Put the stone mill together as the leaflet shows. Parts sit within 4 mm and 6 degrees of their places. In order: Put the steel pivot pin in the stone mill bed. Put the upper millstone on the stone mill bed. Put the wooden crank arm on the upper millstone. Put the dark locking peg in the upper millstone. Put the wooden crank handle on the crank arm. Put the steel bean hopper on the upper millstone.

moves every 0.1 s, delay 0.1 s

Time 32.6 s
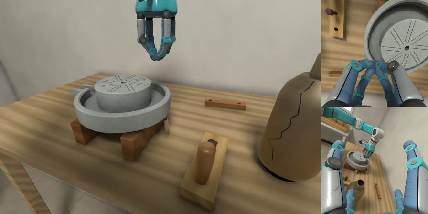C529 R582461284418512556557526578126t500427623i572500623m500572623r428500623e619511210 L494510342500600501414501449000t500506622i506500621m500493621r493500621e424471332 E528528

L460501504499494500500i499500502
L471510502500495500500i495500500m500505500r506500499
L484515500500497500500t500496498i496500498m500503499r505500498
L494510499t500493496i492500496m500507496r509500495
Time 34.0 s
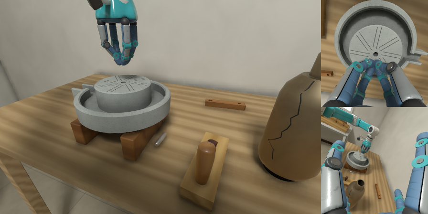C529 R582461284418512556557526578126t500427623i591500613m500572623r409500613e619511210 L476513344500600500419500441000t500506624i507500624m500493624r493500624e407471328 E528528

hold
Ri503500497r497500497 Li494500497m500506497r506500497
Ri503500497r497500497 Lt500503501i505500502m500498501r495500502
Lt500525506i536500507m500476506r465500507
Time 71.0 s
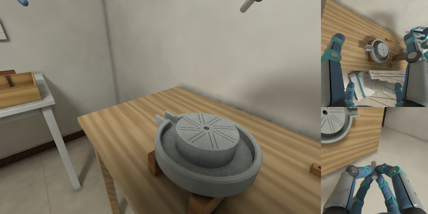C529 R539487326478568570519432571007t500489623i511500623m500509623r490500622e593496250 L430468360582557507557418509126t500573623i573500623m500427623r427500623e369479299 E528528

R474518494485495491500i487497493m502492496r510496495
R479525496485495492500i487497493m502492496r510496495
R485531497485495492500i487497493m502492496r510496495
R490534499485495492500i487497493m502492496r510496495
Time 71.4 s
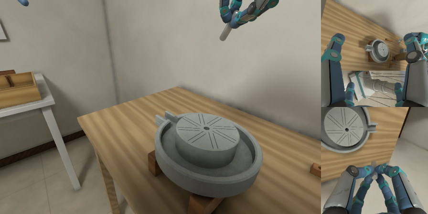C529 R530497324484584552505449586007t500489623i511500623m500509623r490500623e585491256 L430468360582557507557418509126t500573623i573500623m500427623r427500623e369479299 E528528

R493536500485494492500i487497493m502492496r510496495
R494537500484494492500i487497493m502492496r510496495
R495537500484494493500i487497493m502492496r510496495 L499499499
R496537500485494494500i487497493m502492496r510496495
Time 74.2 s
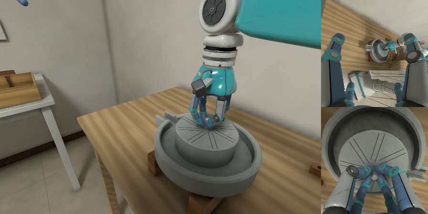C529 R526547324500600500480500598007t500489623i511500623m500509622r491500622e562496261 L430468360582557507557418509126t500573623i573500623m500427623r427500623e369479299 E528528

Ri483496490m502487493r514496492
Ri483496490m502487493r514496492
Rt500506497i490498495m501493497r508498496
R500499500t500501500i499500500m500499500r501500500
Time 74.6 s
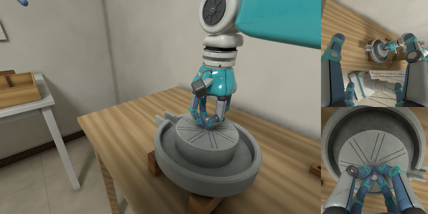C529 R526547324500600500480500598007t500489623i511500623m500509622r491500622e562496261 L430468360582557507557418509126t500573623i573500623m500427623r427500623e369479299 E528528

Rt500499500i501500500m500501500r499500500
Rt500498500i503500500m500503500r498500500
Rt500497499i503500499m500504499r496500499
Rt500493500i507500500m500509500r492500500
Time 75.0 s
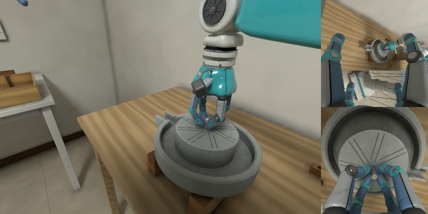C529 R526547324500600500480500598011t500486623i513500623m500511623r489500623e562496260 L430468360582557507557418509126t500573623i573500623m500427623r427500623e369479299 E528528

Rt500483499i515500500m500517500r483500500
Rt500478500i522500500m500524501r477500501
Rt500475500i527500500m500528501r472500501
Rt500474500i529500500m500529500r471500500
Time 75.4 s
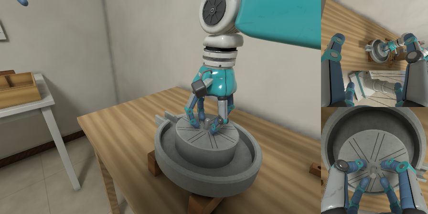C529 R526547324500600500480500598048t500467623i529500623m500529623r472500623e562496260 L430468360582557507557418509126t500573623i573500623m500427623r427500623e369479299 E528528

Rt500476500i529500500m500529500r470500500
Rt500473500i529500500m500529500r471500500
Rt500482500i522500499m500522499r477500499
Rt500490500m500514499
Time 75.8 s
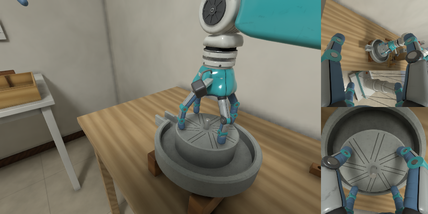C529 R526547324500600500480500598115t500435624i564500624m500564624r436500624e562496260 L430468360582557507557418509126t500573623i573500623m500427623r427500623e369479299 E528528

Rt500494499
Ri502500500
Rt500498500
hold
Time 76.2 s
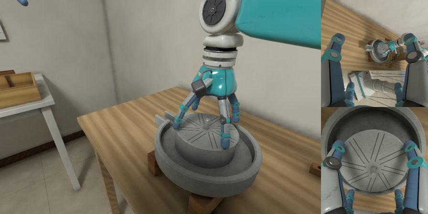C529 R526547324500600500480500598126t500426623i573500623m500573623r427500623e562496260 L430468360582557507557418509126t500573623i573500623m500427623r427500623e369479299 E528528

hold
R499498500
R499493500
R499483499
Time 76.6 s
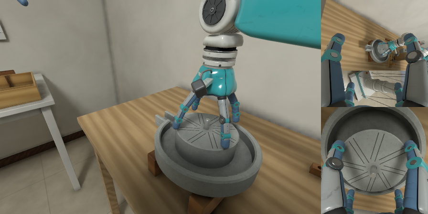C529 R526547324500600500480500598126t500427623i573500623m500573623r427500623e562496261 L430468360582557507557418509126t500573623i573500623m500427623r427500623e369479299 E528528

R505474499501498500500
R514469498502495500500
R525468496504491500500
R535468492506487500500e543495493
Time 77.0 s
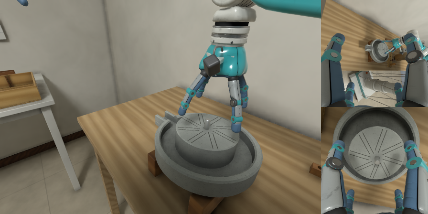C529 R530536323500600502475498597126t500427623i573500623m500573623r427500623e566493261 L430468360582557507557418509126t500573623i573500623m500427623r427500623e369479299 E528528

R542469487507485499500e550495488
R545470482507484498500e554489484
R544472478506484497500e555482480
R543474475506484497500e553480476
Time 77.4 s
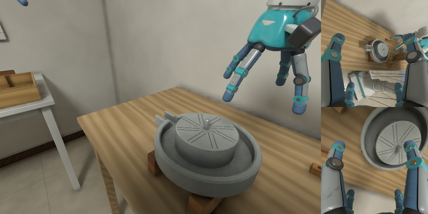C529 R548523318500599512454489588126t500427623i573500623m500573623r427500623e586490256 L430468360582557507557418509126t500573623i573500623m500427623r427500623e369479299 E528528

R542476473505484496500e548484472
R541478470505485495500e544483469
R541481468504485494500e543481464
R540483466503485494500e538484462
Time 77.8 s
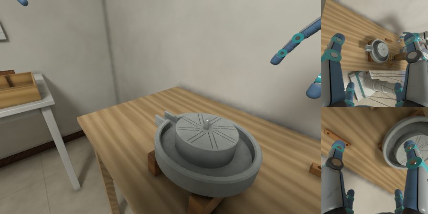C529 R566514306503598521435486574126t500427623i573500623m500573623r427500623e607482244 L430468360582557507557418509126t500573623i573500623m500427623r427500623e369479299 E528528

R539485464502485494500e533489461
R538487462501485494500e530491458
R538490461500485493500
R537492460500485493500
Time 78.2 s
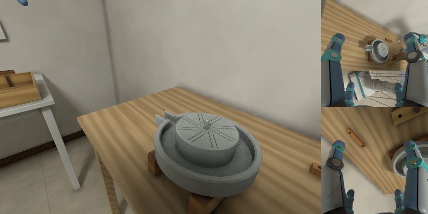C529 R583508290506597524418491557126t500427623i573500623m500573623r427500623e623476226 L430468360582557507557418509126t500573623i573500623m500427623r427500623e369479299 E528528

R536495458499485493500
R534498457498485493500
R533501457497485494500
R532503457496485494500
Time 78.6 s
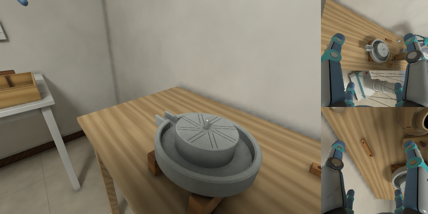C529 R598507272511596525407501537126t500427623i573500623m500573623r427500623e632472204 L430468360582557507557418509126t500573623i573500623m500427623r427500623e369479299 E528528

R531507456495485494500
R530511456494485495500
R529515457493485496500
R527519458493485497500
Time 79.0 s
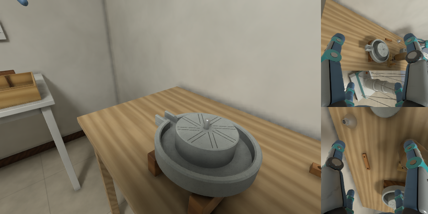C529 R612511253513597520402510515126t500427623i573500623m500573623r427500623e633466179 L430468360582557507557418509126t500573623i573500623m500427623r427500623e369479299 E528528

R525523459493485498500
R523528461493485499500
R521533464493484500500
R519537468493484501500
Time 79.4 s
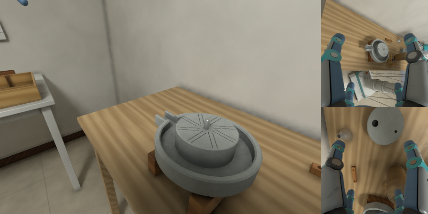C529 R622523235511599512401512492126t500427623i573500623m500573623r427500623e627456160 L430468360582557507557418509126t500573623i573500623m500427623r427500623e369479299 E528528

R516542472494485502500
R513546476494485502500
R510547481494485503500
R506545488495486504500
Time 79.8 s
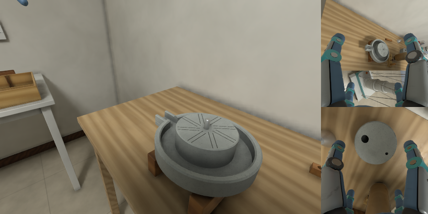C529 R628542223506600505405507468126t500427623i573500623m500573623r427500623e625455155 L430468360582557507557418509126t500573623i573500623m500427623r427500623e369479299 E528528

R503540493497488503500
R502532497498490502500
R501521498498493502500
R500509499
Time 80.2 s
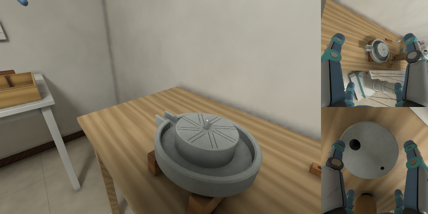C529 R629558221500600501412501452126t500427623i573500623m500573623r427500623e628466157 L430468360582557507557418509126t500573623i573500623m500427623r427500623e369479299 E528528

hold
hold
hold
hold
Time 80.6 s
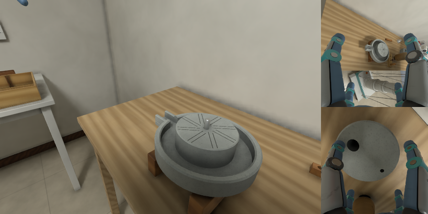C529 R629559220500600500413500451126t500427623i573500623m500573623r427500623e628469158 L430468360582557507557418509126t500573623i573500623m500427623r427500623e369479299 E528528

R500498501
hold
R500499501
hold
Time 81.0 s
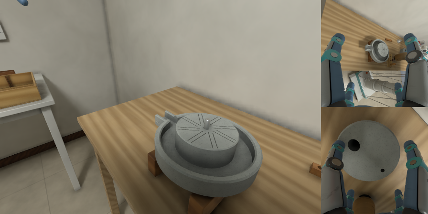C529 R629559221500600500413500451126t500427623i573500623m500573623r427500623e629469158 L430468360582557507557418509126t500573623i573500623m500427623r427500623e369479299 E528528

hold
hold
Rt500500499i506500497m500503498r493500497
Rm500502498
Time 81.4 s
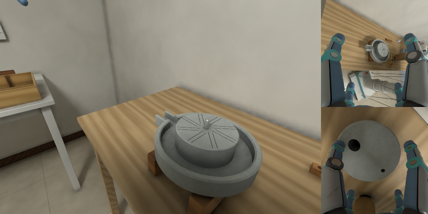C529 R629559221500600500413500451126t500427623i573500623m500573623r427500623e629469158 L430468360582557507557418509126t500573623i573500623m500427623r427500623e369479299 E528528

Rt500501499m500501499r493500496
Rt500503500i505500497m500499500r495500497
Rt500503501i504500498m500497501
Ri503500498r498500499
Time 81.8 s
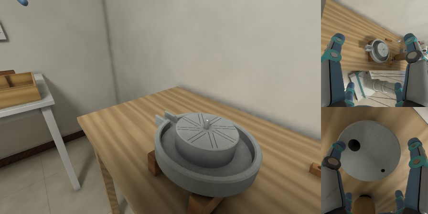C529 R629559221500600500413500451126t500429623i579500620m500574622r419500619e629469158 L430468360582557507557418509126t500573623i573500623m500427623r427500623e369479299 E528528

Rm500497501
hold
Rm500498500
Rm500498500
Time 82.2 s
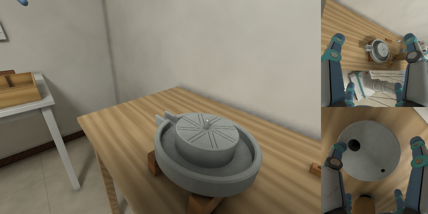C529 R629559221500600500413500451126t500430623i581500619m500571623r418500618e629469158 L430468360582557507557418509126t500573623i573500623m500427623r427500623e369479299 E528528

Rm500498500
Rm500497500
R499500499
R496508495m500497500
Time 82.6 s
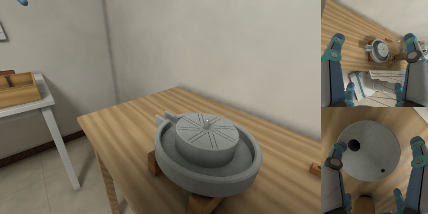C529 R629559221500600500413500451124t500430623i582500618m500568623r418500618e629469158 L430468360582557507557418509126t500573623i573500623m500427623r427500623e369479299 E528528

R494517492m500496501
R495521493m500496501
R498521497
R500518499m500497500
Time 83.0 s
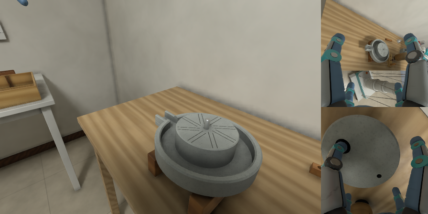C529 R628567218500600500413500451120t500430624i582500618m500564624r418500618e629472158 L430468360582557507557418509126t500573623i573500623m500427623r427500623e369479299 E528528

R500513500
R500507500m500498500
Rm500498500
Rm500498500
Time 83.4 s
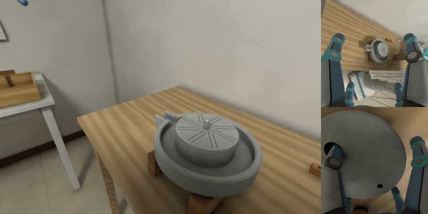C529 R628572218500600500413500451118t500430624i582500618m500561624r418500618e629477159 L430468360582557507557418509126t500573623i573500623m500427623r427500623e369479299 E528528

Rm500498500
Rt500503500i487500505m500498499r514500505
Ri486500505m500497499
Rt500503500i487500504m500497500r513500504
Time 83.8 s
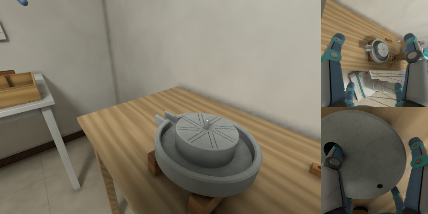C529 R628572218500600500413500451113t500432624i576500621m500559624r424500621e629477159 L430468360582557507557418509126t500573623i573500623m500427623r427500623e369479299 E528528

Rt500502499i492500501m500496499r508500501
Rt500502500i494500501m500495500r501500501
Rt500502500i501500500m500495500
Rt500503500i501500500m500494500
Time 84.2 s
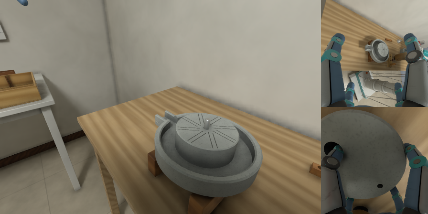C529 R628572218500600500413500451106t500435623i567500623m500554623r430500622e629477159 L430468360582557507557418509126t500573623i573500623m500427623r427500623e369479299 E528528

Rt500499500m500495500
Rm500495500
Rm500495500
Rm500495500
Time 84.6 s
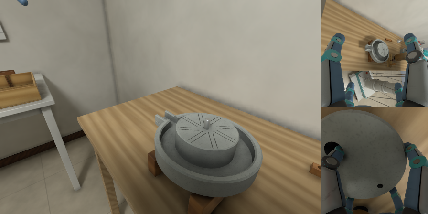C529 R628572218500600500413500451101t500434623i568500623m500548623r429500623e629477159 L430468360582557507557418509126t500573623i573500623m500427623r427500623e369479299 E528528

Rm500495500
Rm500495500
Rm500495500
Rm500495500
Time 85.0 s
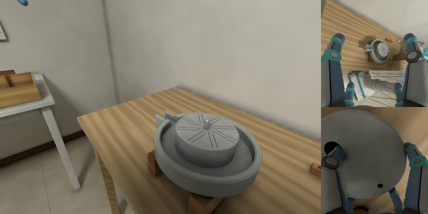C529 R628572218500600500413500451096t500433623i568500623m500543623r429500623e629477159 L430468360582557507557418509126t500573623i573500623m500427623r427500623e369479299 E528528

Rt500508501i491500502m500493499r509500503
Rt500520502i473500504m500479495r527500505
Rt500530501i457500501m500465488r544500503
Rt500533499i453500498m500461484r547500500
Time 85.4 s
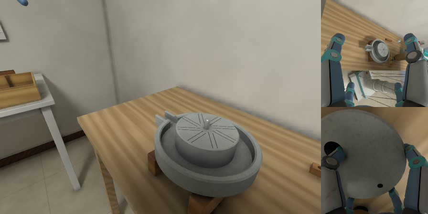C529 R628572218500600500413500451091t500436623i565500623m500541623r432500624e629477159 L430468360582557507557418509126t500573623i573500623m500427623r427500623e369479299 E528528

hold
hold
hold
hold
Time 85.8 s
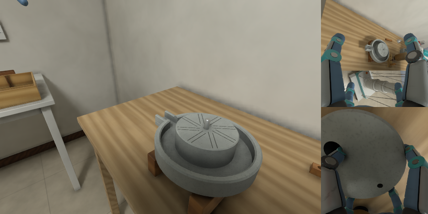C529 R628572218499600500413499451090t500437623i565500624m500540623r434500624e629477159 L430468360582557507557418509126t500573623i573500623m500427623r427500623e369479299 E528528

hold
hold
hold
Rm500463485r543500501
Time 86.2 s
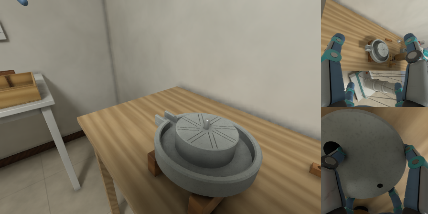C529 R628572219499600500413499451090t500437623i564500624m500540623r434500624e629477159 L430468360582557507557418509126t500573623i573500623m500427623r427500623e369479299 E528528

hold
hold
hold
hold
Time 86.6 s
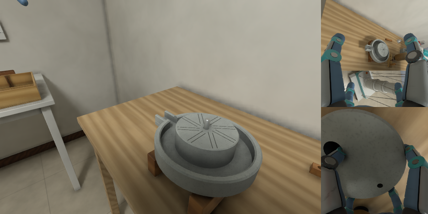C529 R628572219499600500413499451090t500437623i564500624m500540623r434500624e629477159 L430468360582557507557418509126t500573623i573500623m500427623r427500623e369479299 E528528

hold
hold
hold
R497496498
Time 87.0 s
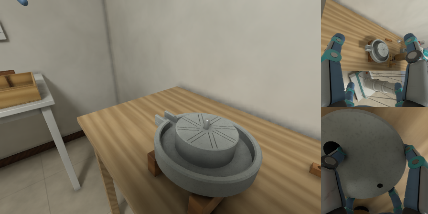C529 R628572219499600500413499451090t500436623i564500624m500540623r434500624e629477159 L430468360582557507557418509126t500573623i573500623m500427623r427500623e369479299 E528528

R497492498
R497489498
R498486499
R499482501t500532500r545500500
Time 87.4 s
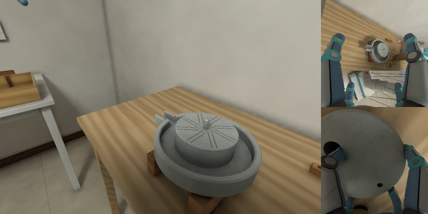C529 R627571218498600499413498451090t500436623i564500624m500540623r435500624e628477159 L430468360582557507557418509126t500573623i573500623m500427623r427500623e368479299 E528528

R500480502
R501479503
R501473501
R500474501
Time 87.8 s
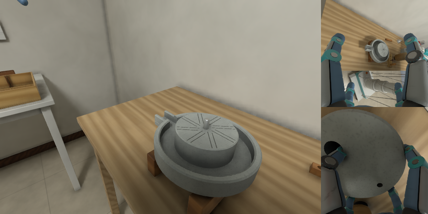C529 R627567218497600499413497451090t500436623i564500624m500540623r434500624e628474158 L430468360582557507557418509126t500573623i573500623m500427623r427500623e368479299 E528528

R500478501
hold
R500489500
hold
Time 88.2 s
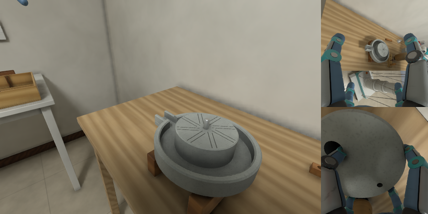C529 R627563218498600499413497451090t500436623i564500624m500540623r434500624e628470158 L430468360582557507557418509126t500573623i573500623m500427623r427500623e368479299 E528528

hold
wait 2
R500482504501498498500
R499473510501495498500
R499468524502491498500
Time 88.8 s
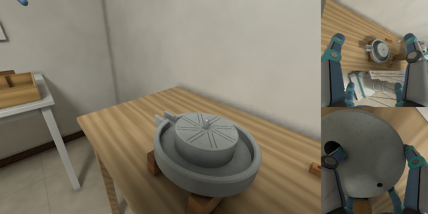C529 R627562218497600498413496450090t500436623i564500624m500540623r434500624e628470158 L430468360582557507557418509126t500573623i573500623m500427623r427500623e368479299 E528528

R498470537501486498500
R499470547501483498500
R499469550501482498500
R498469547502483498500
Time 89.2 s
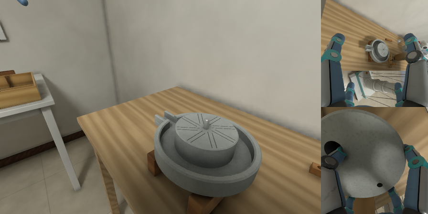C529 R627553232496600496424495435090t500436623i564500624m500540623r434500624e630475166 L430468360582557507557418509126t500573623i573500623m500427623r427500623e368479299 E528528

R497472542503485499500
R498476533503488498500
R498479524503491498500
R498484513502495498500
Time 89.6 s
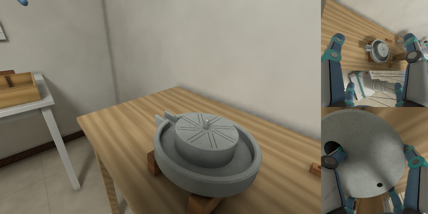C529 R627546250496600495440494420090t500436623i564500624m500540623r434500624e632481181 L430468360582557507557418509126t500573623i573500623m500427623r427500623e368479299 E528528

hold
hold
R499489499503500498500
B500500501
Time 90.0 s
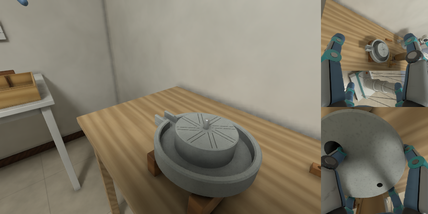C529 R627545254496600494444493417090t500436623i564500624m500540623r434500624e632482185 L430468360582557507557418509126t500573623i573500623m500427623r427500623e368479299 E528528

B500500508
B499500522
B499500539
R497489501 L495498497 B498501552
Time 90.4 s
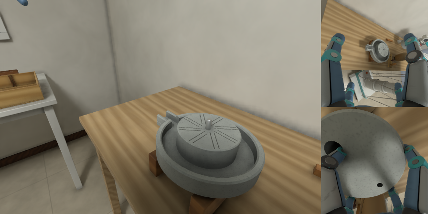C529 R627545253496600494444493417090t500436623i564500624m500540623r434500624e632482184 L430468360582557507557418509126t500573623i573500623m500427623r427500623e368479298 E528528

B498503561
R499491502503499498500 L497500500 B498505568
R499490502 B498507572
R499489501503500497500 B498509568
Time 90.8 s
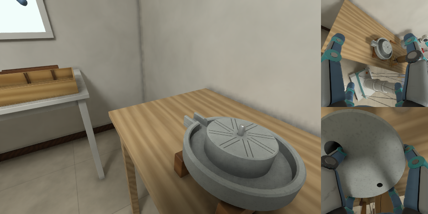C529 R627545254496600495445494417090t500436623i564500624m500540623r434500624e632482185 L429468360582557507557418509126t500573623i573500623m500427623r427500623e368479299 E528528

B498512563
B499514554
R499490500 B500516542
R499490500503500498500 B500518526
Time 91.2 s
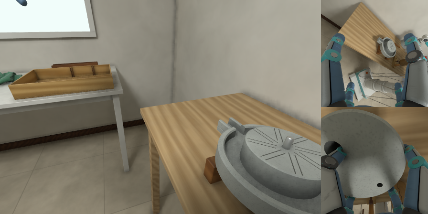C529 R627544254497600496445495417090t500436623i564500624m500540623r434500624e632482185 L429468360582557507557418509126t500573623i573500623m500427623r427500623e368479299 E528528

L499499499
R500490496 L499498497
L498497497
hold
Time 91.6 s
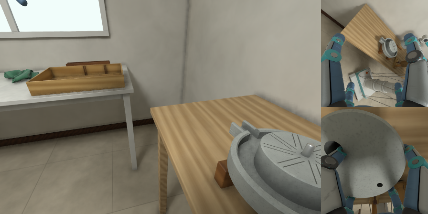C529 R627545254497600496445495417090t500436623i564500624m500540623r434500624e632482184 L429468360582557507557418509126t500573623i573500623m500427623r427500623e368479298 E528528

hold
hold
R499489499504500498500
hold
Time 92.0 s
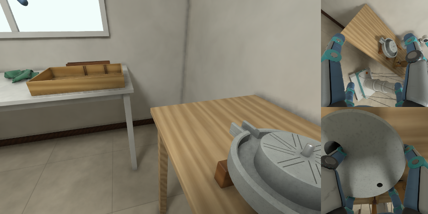C529 R627545254497600496445495417090t500436623i564500624m500540623r434500624e632482184 L429468360582557507557418509126t500573623i573500623m500427623r427500623e368479299 E528528

hold
R498490500
R496489501502499498500 B500500500
R489483505503495498500
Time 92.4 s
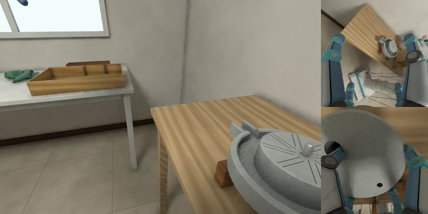C529 R627545254497600497445496417090t500436623i564500624m500540623r434500624e632482183 L429468360582557507557418509126t500573623i573500623m500427623r427500623e368479299 E528528

R480476512503491499500
R471471519504488499500
R464468523504486498500
R459466526504484498500
